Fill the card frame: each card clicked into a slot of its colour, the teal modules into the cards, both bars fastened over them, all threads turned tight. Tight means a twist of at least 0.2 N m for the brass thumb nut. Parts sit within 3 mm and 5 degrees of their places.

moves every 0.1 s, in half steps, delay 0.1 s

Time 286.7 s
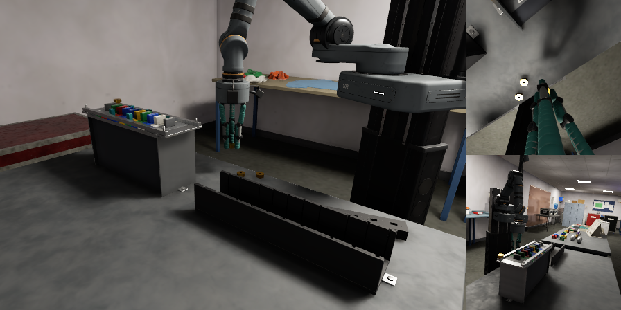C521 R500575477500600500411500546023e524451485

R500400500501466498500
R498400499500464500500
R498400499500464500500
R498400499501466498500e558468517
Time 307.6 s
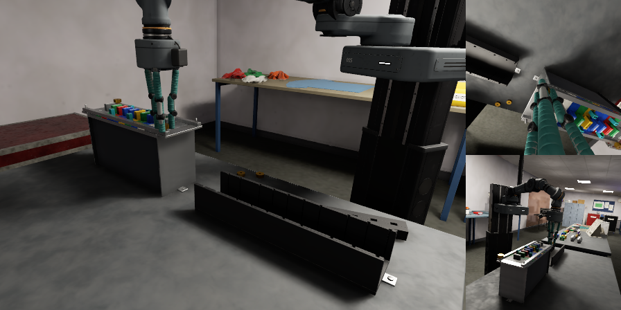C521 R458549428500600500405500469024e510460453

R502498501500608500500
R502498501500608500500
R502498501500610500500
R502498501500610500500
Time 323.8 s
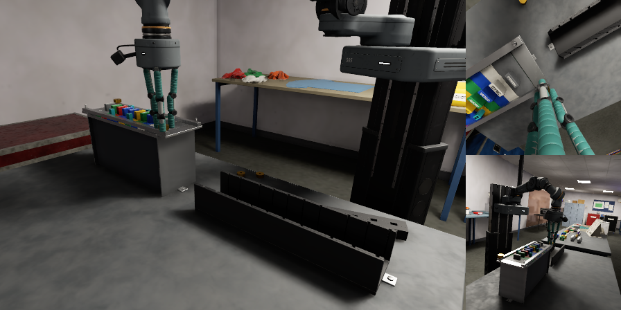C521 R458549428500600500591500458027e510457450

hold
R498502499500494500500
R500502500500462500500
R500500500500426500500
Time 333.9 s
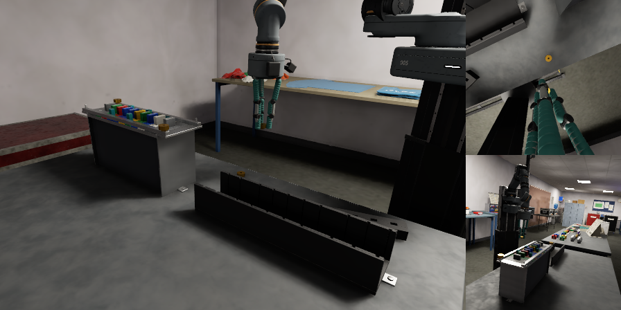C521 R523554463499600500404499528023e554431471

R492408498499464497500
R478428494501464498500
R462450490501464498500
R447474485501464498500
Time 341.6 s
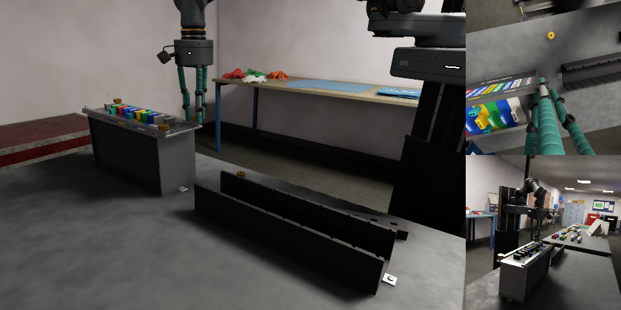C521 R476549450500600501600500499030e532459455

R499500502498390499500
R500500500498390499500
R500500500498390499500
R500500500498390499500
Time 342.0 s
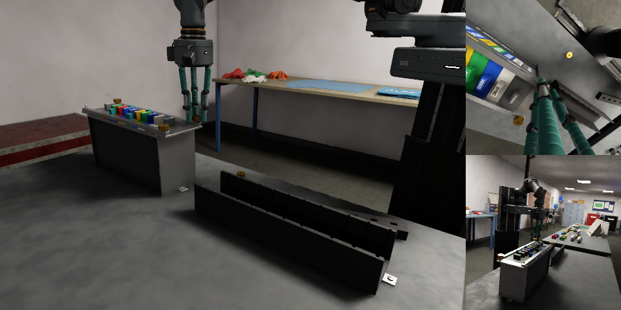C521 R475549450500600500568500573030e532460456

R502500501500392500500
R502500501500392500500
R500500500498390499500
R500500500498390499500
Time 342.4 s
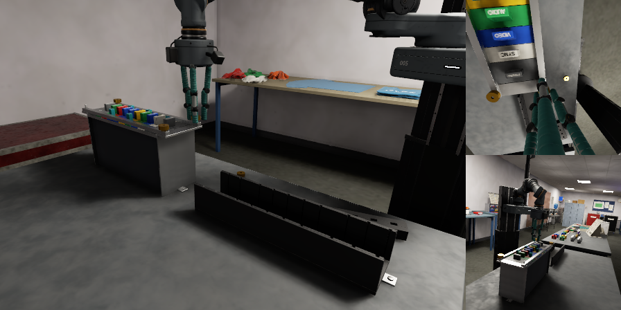C521 R476549450500600500482500598030e532460458

R501502498501390498500
R500500500500390500500
R500500500498390499500
R499500502500392500500
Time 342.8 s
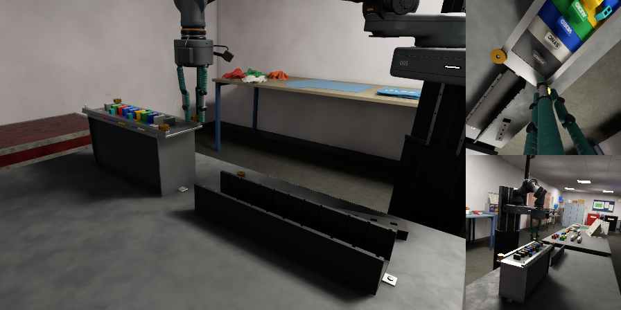C521 R475549450500600500415500552030e532461458

R500502500500392500500
R500500500501390498500
R500500500501390498500
R500500500498390499500
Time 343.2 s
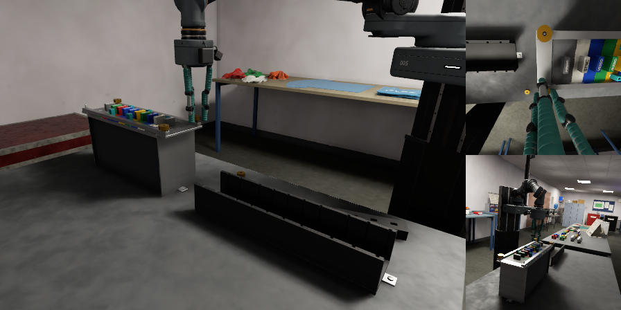C521 R475549450500600500404500472030e532462458

R500500500498390499500
R500500500500398500500
R501500498500436500500
hold
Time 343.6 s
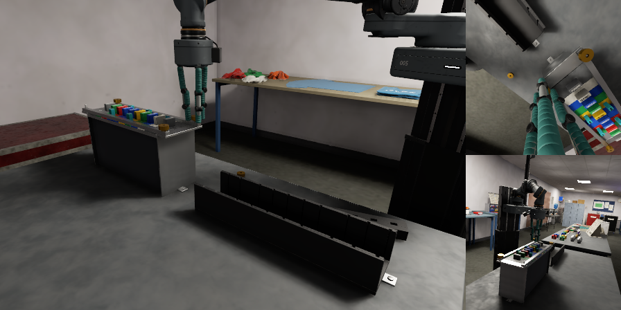C521 R475549450500600500445500416030e532462458

R500500500500498500500
hold
R500500500500502500492
R500500500500504500500
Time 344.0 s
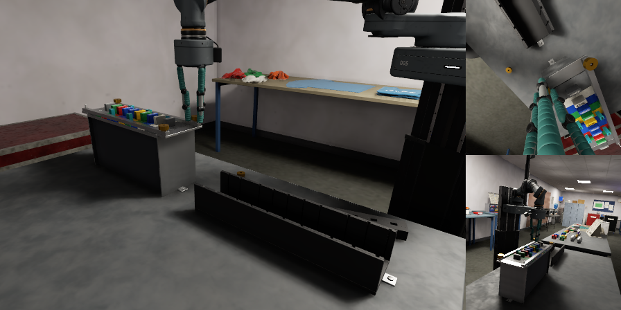C521 R476549450500600500454500411030e532462458

R500500500500512500500e498508504
R500500500500550500500
R502500501500590500500
R502500501500606500500
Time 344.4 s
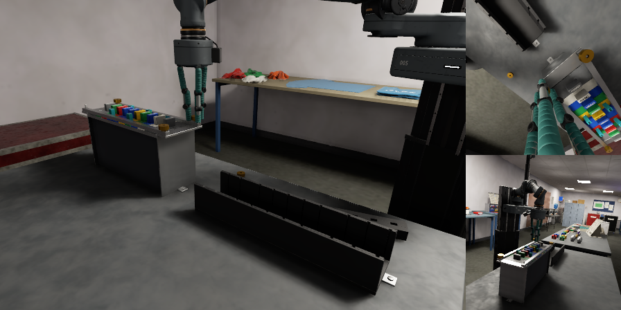C521 R475549450500600500425500434024e532462459

R502500501500610500500
R502500501502610501500
R502500501502610501500
R502498501500610500500e499500502
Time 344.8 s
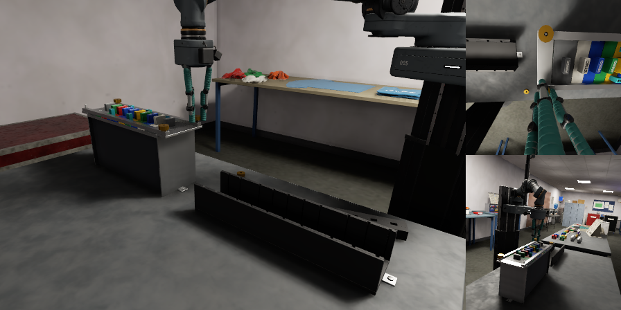C521 R475549450500600500400500501024e532461458

R502498501500610500500
R502498501500610500500
R503498499500610500500
R502498501500610500500
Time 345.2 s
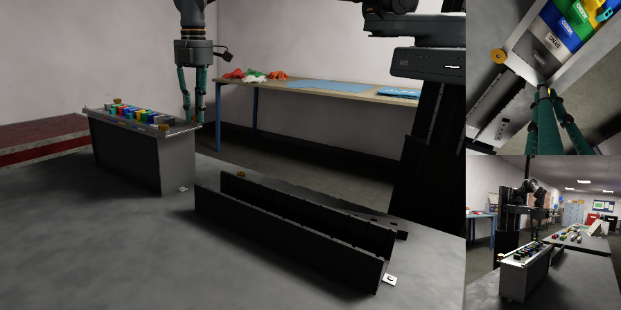C521 R475549450500600500433500575024e532461458

R502498501500610500500
R502498501502610501500
R503498499502610501500e500500500
R503498499500610500500
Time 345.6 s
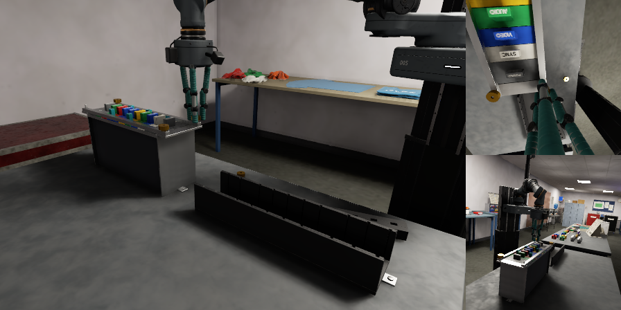C521 R475549450500600500521500598024e532460457

R502498501500610500500
R503498499500610500500
R503498499502610501500
R503498499502608501500
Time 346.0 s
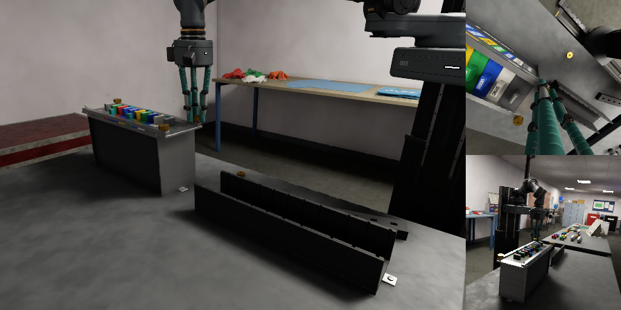C521 R475549450500600500587500550024e532460457

R503498499500610500500
R503498499500610500500
R503498499500610500500
R503498499502610501500
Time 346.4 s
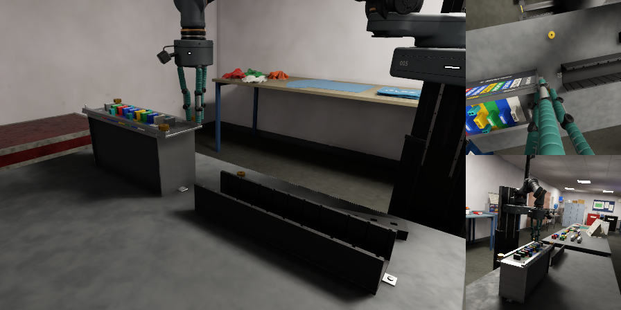C521 R475549450500600500598500480024e532459456

R503498499503610499500
R503498499500608500500
R503498499500610500500
R503498499500610500500
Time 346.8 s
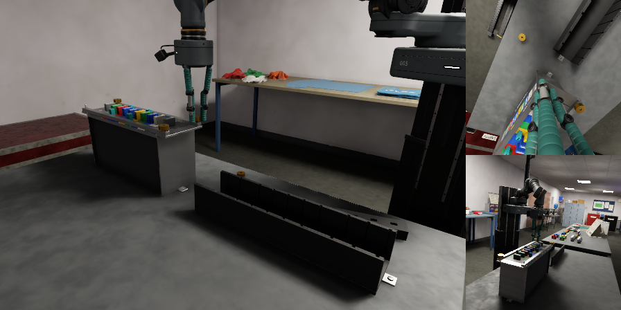C521 R475549450500600500541500409024e532460453

R503498499501602498506
R503498499501560498500
R501498498500508500500
R499500502500452500500
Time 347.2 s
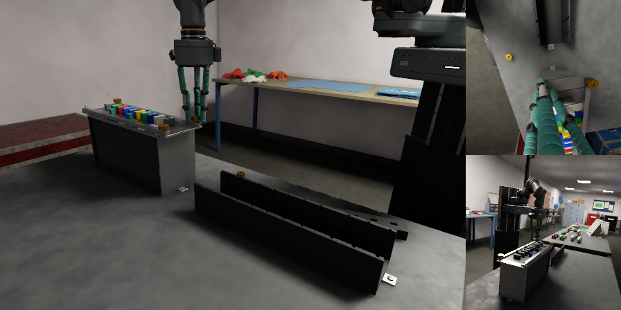C521 R476549450500600500498500400030e533461452

R499500502500410500500
R500500500500394500500
R500500500500390500500
R500500500500390500500
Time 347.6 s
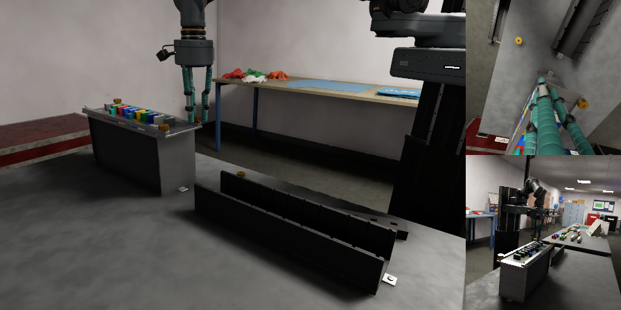C521 R476549450500600500558500418030e532460453

R500500500498390499500
R500500500498390499500
R499500502498390499500
R498498499498392499500
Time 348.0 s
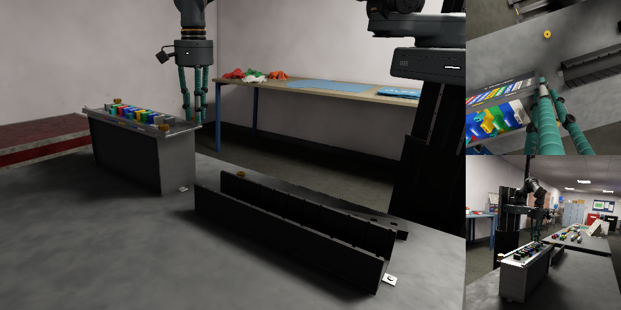C521 R476549450500600500599500489030e532460455

R500500500500392500500
R500500500500390500500
R500500500498390499500
R500500500498392499500
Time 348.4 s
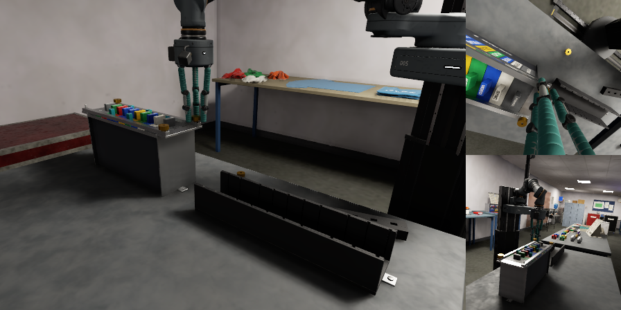C521 R476549450500600501575500566030e532460456

R500500500498390499500
R500500500498390499500
R500500500500390500500
R502500501500390500500
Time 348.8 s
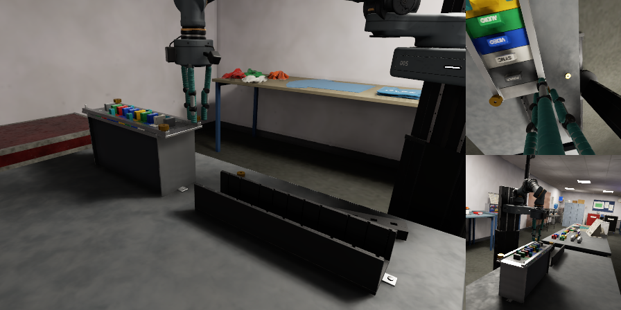C521 R475549450500600500502500600030e532460457

R502500501501392498500
R500500500499392497500
R500500500498390499500
R499502502500390500500
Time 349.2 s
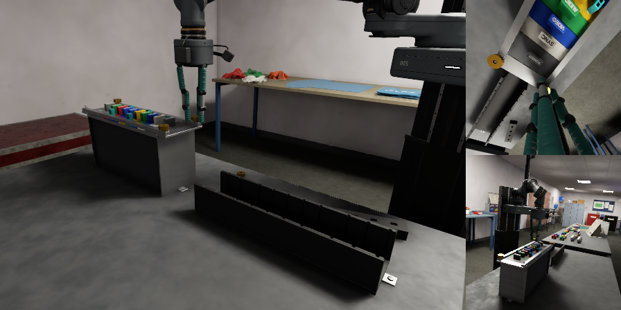C521 R475549450500600500421500561030e532461458

R500500500500390500500
R501500498498390499500
R500500500498390499500
R500500500500390500500
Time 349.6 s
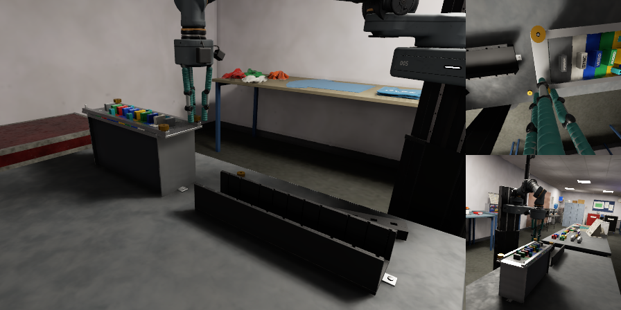C521 R476549450500600500400500492030e532461458

R500500500500390500500
R500500500500390500500
R500500500500400500500
R500500500500438500500
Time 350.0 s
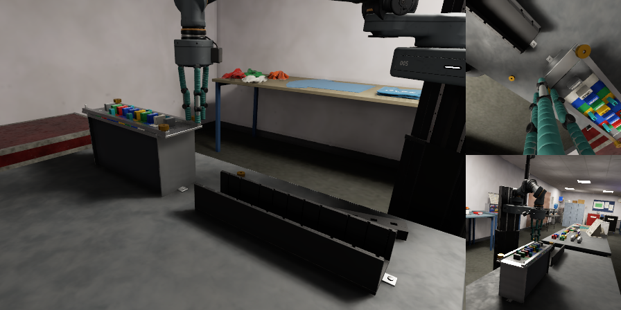C521 R476549450500600500445500416030e532461459

R500500500500478500500
hold
hold
R500500500500504500492
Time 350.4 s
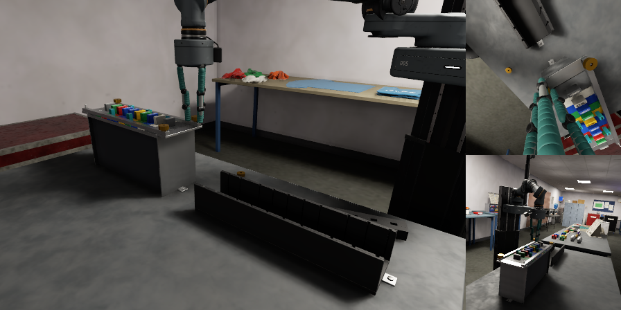C521 R476549450500600500454500411030e532462459

R500500500500514500500e498508504
R500500500500550500500
R502500501500588500500
R503500499500606500500
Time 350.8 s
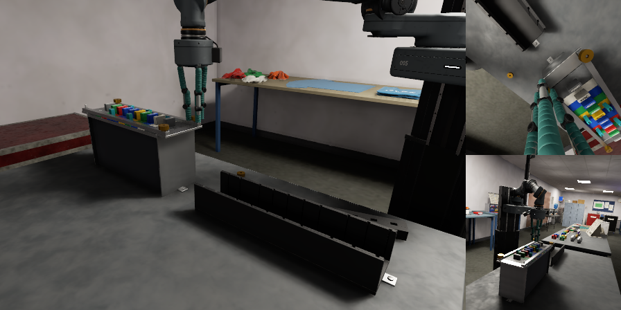C521 R475549450500600500425499434025e533462459

R501500498500610500496
R500500500501610498500
R500500500500610500500
R500500500502610501500e502500501
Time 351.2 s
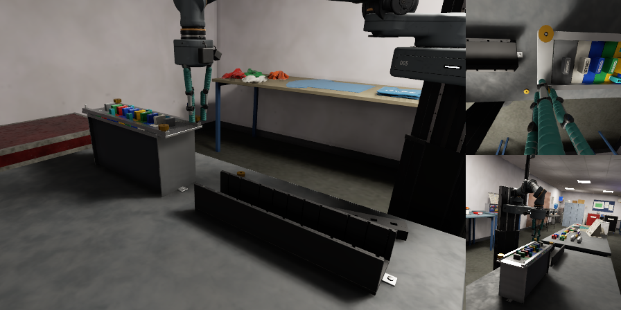C521 R475549450500600500400500501024e532462458

R502500501502610501500
R502500501500610500500
R501500498500610500500
R501500498500610500500
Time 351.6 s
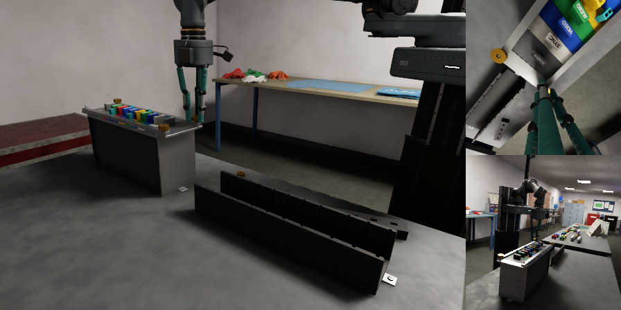C521 R475549450500600500442500581024e532462458

R500500500500610500500
R502500501500610500500
R502500501502608501500
R502500501502608501500
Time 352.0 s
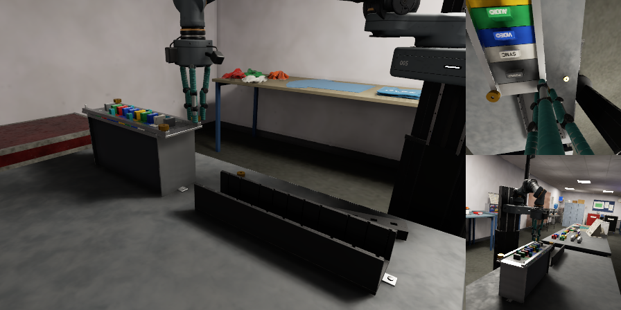C521 R475549450500600500511500599024e532461457

R502498501502610501500
R502498501502610501500e502498501
R502498501502610501500
R502498501500610500500
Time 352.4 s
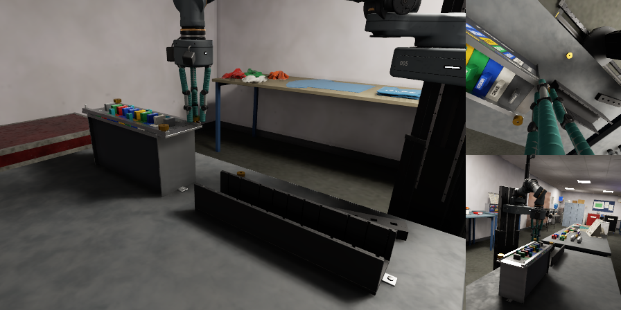C521 R475549450500600500580500559024e532460457

R503498499500612500500
R503498499502610501500
R503498499502610501500
R503498499502610501500
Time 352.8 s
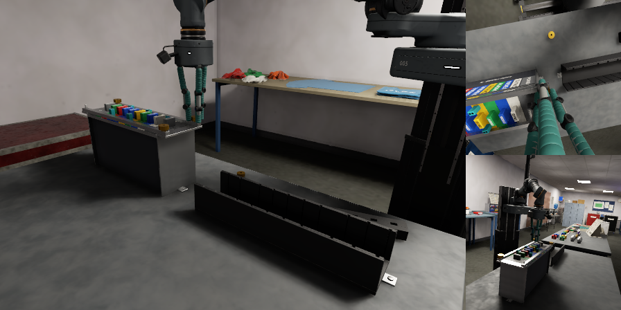C521 R475549450500600500595500470024e532459455

R503498499502610501500
R503498499500608500500
R503498499500608500500
R503498499501610498500
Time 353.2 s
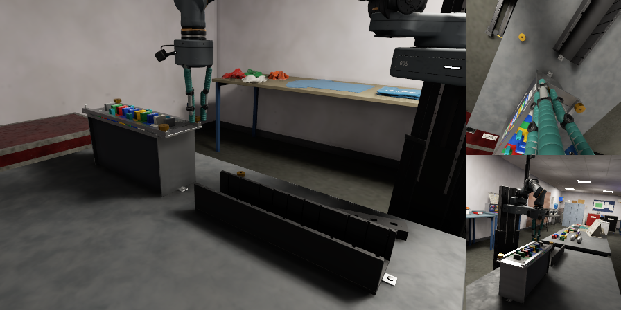C521 R475549450499600500551500414024e532459454

R503498499501602498510
R503498499500562500506
R503498499500510500500
R500500500500452500500
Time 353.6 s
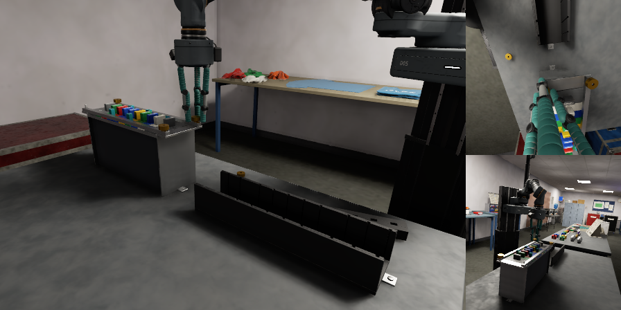C521 R476549450500600500497500400030e533460452

R497502501500410500500
R499500502500392500500
R499500502500390500500
R500498500500390500500
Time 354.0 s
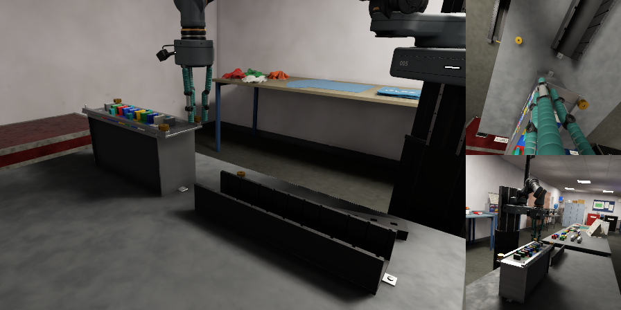C521 R475549450500600500566500425030e532460454

R500500500500390500500
R500500500498390499500
R500500500498390499500
R500500500498392499500
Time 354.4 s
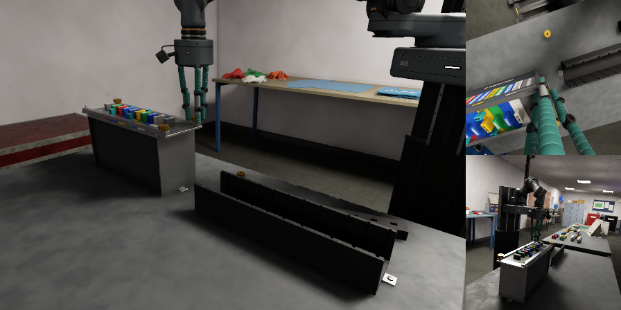C521 R476549450500600500599500488030e532459455

R500500500500392500500
R500500500500390500500
R500500500498390499500
R500500500499390497500
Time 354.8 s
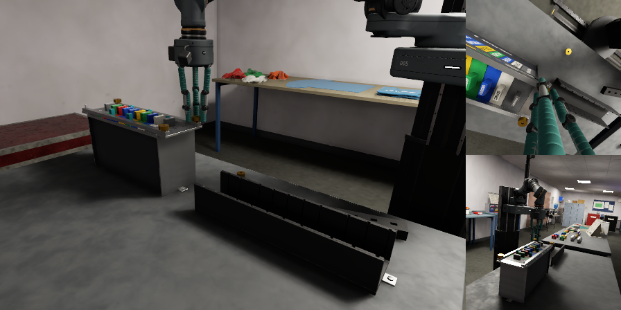C521 R476549450500600500575500566030e532459456

R499500502500390500500
R500500500500390500500
R502500501498392499500
R500500500498392499500
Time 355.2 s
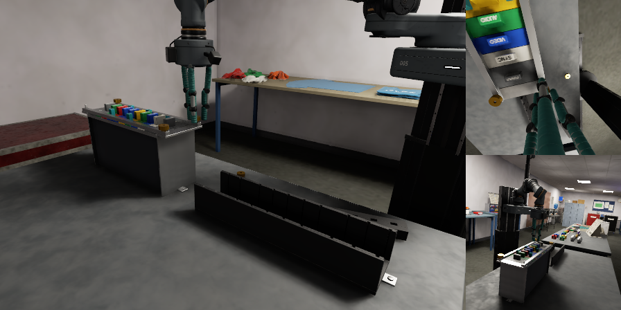C521 R475549450500600500502500600030e532460457

R500502500501390498500
R501500498501390498500
R500500500498392499500
R500500500498392499500
